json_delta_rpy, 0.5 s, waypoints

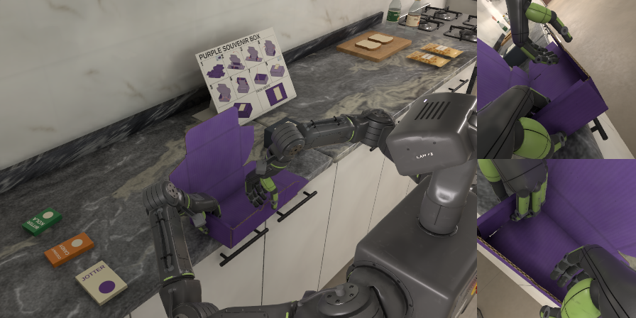R 464 -54 975, -26 -4 -96, 95 14 -26, 37, tips 15 18 124, 21 71 125, 4 67 126, -14 67 122, -29 70 110. L 530 94 939, 1 -13 -99, -3 99 -13, 5, tips 15 -40 123, 21 -60 125, 4 -61 124, -13 -62 121, -29 -62 109. Base. Camera -127 659 1759, 57 -59 -57, -72 -70 0

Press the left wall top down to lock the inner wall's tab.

{"right": {"position": {"x": 4.5, "y": 61.0, "z": 44.8}, "rotation": {"roll": 0.5, "pitch": -7.4, "yaw": -4.1}, "grip": 0.63, "thumb": {"thumb_x": -0.1, "thumb_y": -8.3, "thumb_z": -0.1}, "index": {"index_x": 0.1, "index_y": 14.0, "index_z": 0.7}, "middle": {"middle_x": 0.0, "middle_y": 17.0, "middle_z": -0.3}, "ring": {"ring_x": 1.6, "ring_y": 17.2, "ring_z": -0.8}, "little": {"little_x": 1.0, "little_y": 15.9, "little_z": -0.9}}, "left": {"position": {"x": 7.1, "y": 0.5, "z": -0.4}, "rotation": {"roll": 0.0, "pitch": 0.0, "yaw": 0.1}, "grip": 0.00, "thumb": {"thumb_x": 0.0, "thumb_y": -8.0, "thumb_z": -3.0}, "index": {"index_x": -0.3, "index_y": 6.6, "index_z": -2.1}, "middle": {"middle_x": -0.2, "middle_y": 3.1, "middle_z": -1.1}, "ring": {"ring_x": 0.0, "ring_y": 0.9, "ring_z": -0.1}, "little": {"little_x": 0.2, "little_y": 2.0, "little_z": -0.5}}, "base": {"forward": -0.1, "left": 0.0, "turn_left": 0.0}}
